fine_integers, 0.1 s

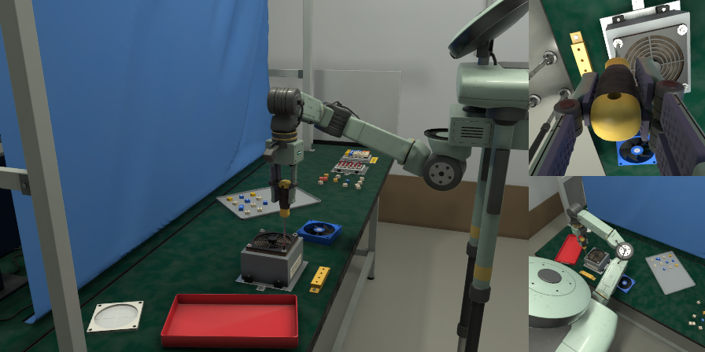R 616 324 264, 0 0 -100, 97 -23 0, 30. Base. Camera 257 1463 712, 32 -89 -31, -94 -33 -2
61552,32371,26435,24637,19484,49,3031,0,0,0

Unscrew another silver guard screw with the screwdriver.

61555,32271,26235,19197,24871,50,2133,18,-10,0
